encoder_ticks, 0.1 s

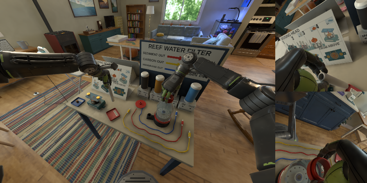R joints 88 40 -80 75 124 -97 -88, 468 -189 244, 2 2 -100, -60 80 1, 49, tips 16 15 124, 24 78 126, 6 80 125, -10 43 56, -22 42 51. L joints 121 41 -121 102 76 -57 68, 552 175 275, 1 -1 -100, -100 -2 -1, 13, tips 15 -31 124, 24 -60 125, 6 -58 125, -10 -43 56, -22 -42 51. Torso joints 447. Base. Head 0 42. Camera 98 -11 625, 75 0 -67, 0 -100 -1
3049,2504,1133,2907,3456,950,1052,49,16,15,124,24,78,126,6,80,125,-10,43,56,-22,42,51,3424,2517,671,3211,2912,1401,2819,13,15,-31,124,24,-60,125,6,-58,125,-10,-43,56,-22,-42,51,447,0,0,2048,2047,2526

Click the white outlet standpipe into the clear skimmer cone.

3035,2506,1133,2911,3448,960,1045,35,19,54,112,22,59,122,6,60,120,-10,43,56,-21,42,51,3424,2517,672,3211,2912,1401,2819,0,17,-42,121,23,-51,123,5,-55,124,-10,-43,55,-21,-42,51,448,0,0,2048,2047,2525
